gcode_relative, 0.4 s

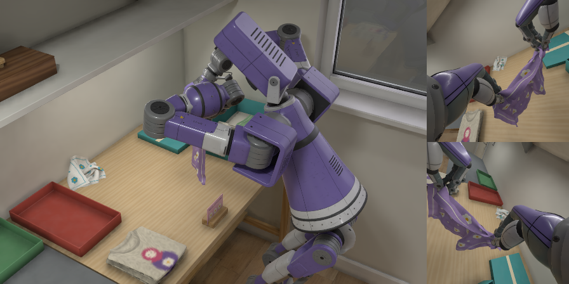R 472 -110 272, 6 5 -100, 63 78 7, 0, tips 15 37 124, 21 49 125, 7 48 126, -12 47 122. L 367 28 273, 5 4 -100, -96 -26 -6, 0, tips 15 -38 126, 22 -51 126, 4 -50 125, -13 -47 121. Base. Camera -444 1368 1281, 41 -73 -55, -87 -49 0

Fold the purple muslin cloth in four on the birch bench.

G4 P0
